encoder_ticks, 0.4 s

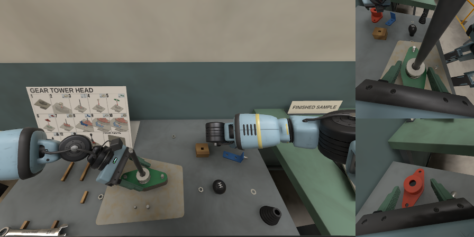R joints 105 27 -113 92 -138 99 136, 566 -278 823, 39 -68 -62, -87 -50 0, 80. L joints 111 60 -113 124 -59 33 -65, 357 116 886, -13 -76 -64, -99 17 -1, 67. Torso joints 425. Base. Head 0 46. Camera 185 0 1336, 70 0 -72, 0 -100 0
3245,2357,759,3095,476,3178,3590,80,3310,2729,761,3458,1375,2428,1311,67,425,0,0,2048,2047,2569

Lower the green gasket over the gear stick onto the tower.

3246,2357,759,3095,476,3178,3590,80,3309,2730,763,3455,1377,2430,1308,82,425,0,0,2048,2048,2569
